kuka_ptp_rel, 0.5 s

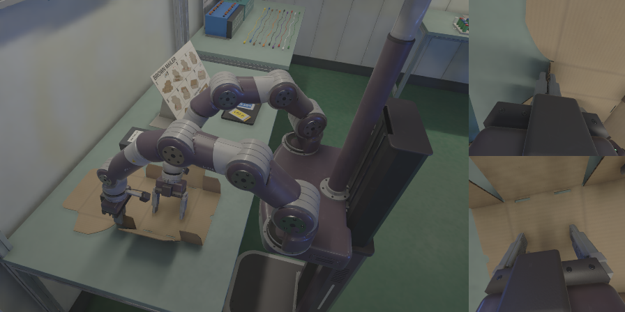R joints -23 45 32 74 55 29 -117, 456 80 799, -1 43 -90, 100 2 0, 88. L joints -2 52 21 62 -1 39 4, 584 172 833, 10 1 -99, 1 -100 -1, 7. Torso joints 687. Base. Camera 129 670 1679, 14 -72 -68, -97 -24 6

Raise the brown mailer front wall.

R: PTP_REL {A1 -0.02, A2 -0.15, A3 0.09, A4 0.10, A5 0.11, A6 -0.06, A7 -0.12}
L: PTP_REL {A1 -1.16, A2 -17.16, A3 9.78, A4 18.49, A5 -1.39, A6 -15.45, A7 2.39}
L: GRIP(5.6)
